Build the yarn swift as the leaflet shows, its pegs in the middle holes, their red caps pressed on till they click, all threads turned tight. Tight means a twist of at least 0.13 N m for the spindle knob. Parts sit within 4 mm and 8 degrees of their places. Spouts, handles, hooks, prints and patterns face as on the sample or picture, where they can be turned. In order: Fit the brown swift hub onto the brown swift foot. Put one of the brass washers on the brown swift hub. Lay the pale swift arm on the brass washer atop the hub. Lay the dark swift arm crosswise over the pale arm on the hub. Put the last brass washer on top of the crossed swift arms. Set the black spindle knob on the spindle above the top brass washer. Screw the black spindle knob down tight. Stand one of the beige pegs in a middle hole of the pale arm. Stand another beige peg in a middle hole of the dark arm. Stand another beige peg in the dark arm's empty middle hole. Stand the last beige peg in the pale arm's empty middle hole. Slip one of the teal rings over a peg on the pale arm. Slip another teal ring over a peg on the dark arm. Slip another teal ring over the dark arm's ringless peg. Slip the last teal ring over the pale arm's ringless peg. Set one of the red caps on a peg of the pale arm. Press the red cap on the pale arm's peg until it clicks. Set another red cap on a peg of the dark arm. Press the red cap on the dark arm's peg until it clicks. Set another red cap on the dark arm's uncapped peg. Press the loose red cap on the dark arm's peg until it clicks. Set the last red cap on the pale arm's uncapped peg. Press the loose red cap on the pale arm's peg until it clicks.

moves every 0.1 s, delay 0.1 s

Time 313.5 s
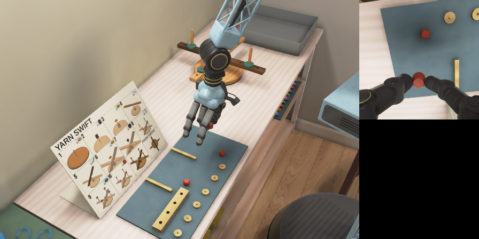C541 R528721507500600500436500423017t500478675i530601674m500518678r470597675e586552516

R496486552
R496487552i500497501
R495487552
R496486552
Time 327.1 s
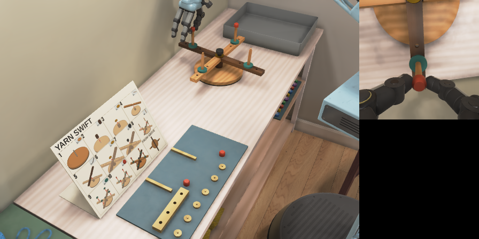C541 R516705650502600501433502425015t500479675i530601674m500518677r470595676e599595581

R501500500499500501500i500498501
R501500501497500502500
R501499502497500503500
R501500502498500502500
R501500500498500501500
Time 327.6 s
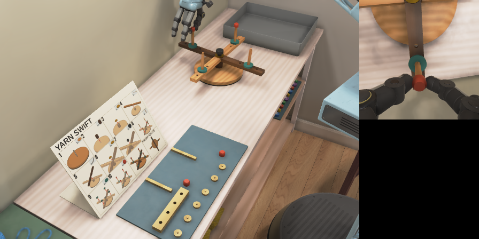C541 R516705650500600498433499425015t500480675i530599675m500518677r470595676e600596582

hold
hold
hold
hold
hold
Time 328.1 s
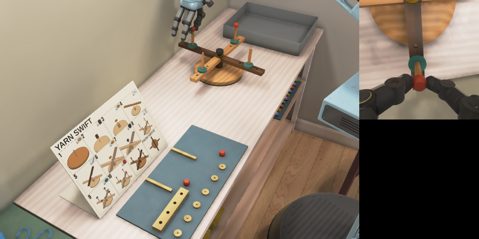C541 R517705650499600497433497425015t500480675i530599675m500518677r470595676e601596583

R500499500t500506498m500490496
R500498500t500499500m500499500
Rm500501500
Rt500499500
Rt500499500m500500499
Rt500499500m500500499
R500497500t500495500i500502499m500505500r500502499
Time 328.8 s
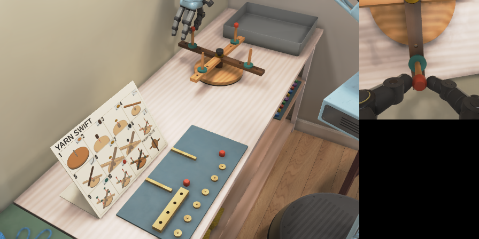C541 R516705650499600497433497425020t500478675i530599675m500521677r470595676e601596583

R500493500t500492500i500513492m500507500r500515492
R500487500i500516490m500507501r500517491
R501484500t500496501i500515490m500503501r500516490
R501486500i500514490r500515489
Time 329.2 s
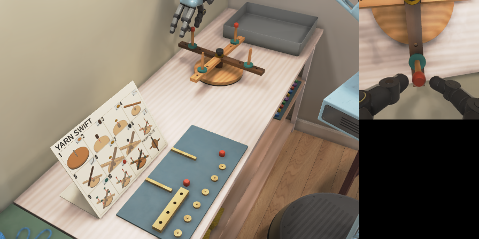C541 R516701650499600497433497425033t500471675i530611668m500527678r470609669e601595583

R500490500i500510492r500513490
Ri500508494r500509493
Rr500506496
Ri500502498
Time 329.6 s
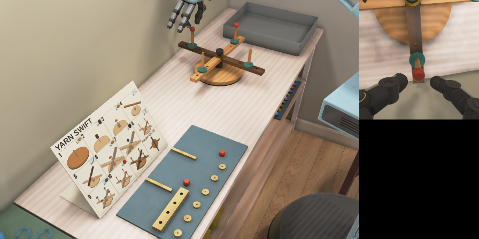C541 R516697650499600497433497425034t500470676i530624658m500527678r470622659e602593582

hold
Ri500502498
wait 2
R500493499
R501486497
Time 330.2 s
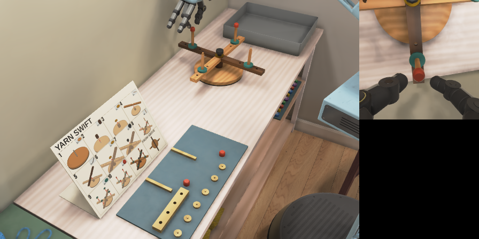C541 R517697650499600497433497425034t500470676i530623659m500527678r470625657e602593582

R502478488
R504477477
R505486462500499500500
R507500451500498500500
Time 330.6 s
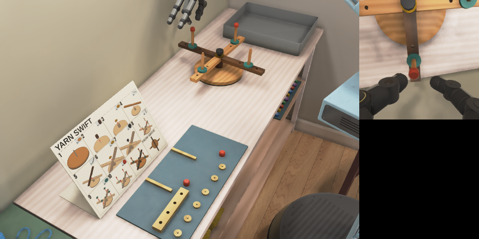C541 R517690645499600497433497425034t500470676i530623659m500527678r470625657e604585579

R508509446500496500500
R508511446500495500500
R508511446500495500500
R507511445499495499500
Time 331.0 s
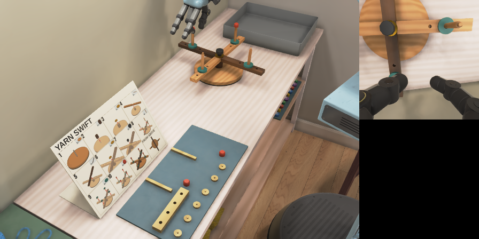C541 R521692624498600498437497422034t500470676i530623659m500527678r470625657e609569571

R507511445499495499500
R508511446500495500500
R508510446500495500500
R508510446500495500500
